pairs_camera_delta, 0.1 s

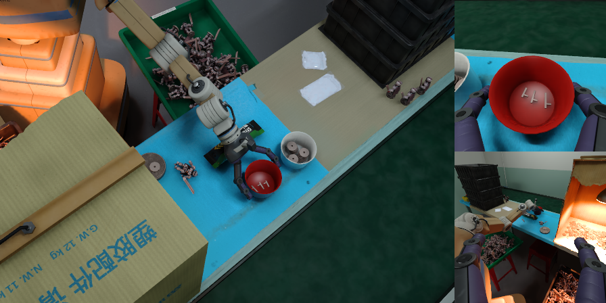R -632 -356 1105, 90 37 23, -27 88 -38, 126, tips 0 -74 146, 0 74 147. L 97 75 1363, 57 75 33, -65 66 -37, 108, tips 0 63 146, 0 -62 147. Camera 2043, 8 -43 -90

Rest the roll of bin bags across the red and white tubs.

R: position x=+0 y=+0 z=+0 rotation rx=-0.1 ry=+0.0 rz=+0.0 | L: position x=-4 y=-5 z=-3 rotation rx=+0.8 ry=+0.5 rz=+0.4 grip=+1 thumb thumb_x=+0 thumb_y=+0 thumb_z=+0 index index_x=+0 index_y=-1 index_z=+0
